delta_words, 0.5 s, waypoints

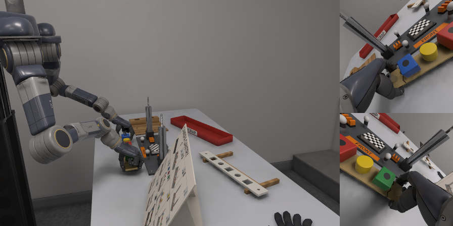R -182 565 1044, 0 100 0, 97 0 25, 40, tips 15 17 125, 24 73 126, 6 71 125, -10 40 64, -22 40 58. L -265 564 1382, 0 100 0, -97 0 -24, 39, tips 15 -19 125, 24 -74 126, 6 -71 125, -10 -41 61, -21 -40 55. Base. Camera 1340, -1 29 96, 100 2 0

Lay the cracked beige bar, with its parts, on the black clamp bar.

R down 2 tipaway 0 open 2t500498500i500502500m500502500r500500500l500500499 L down 2 tipaway 0 open 2t500502500i500499500m500498500r500500501l501500500
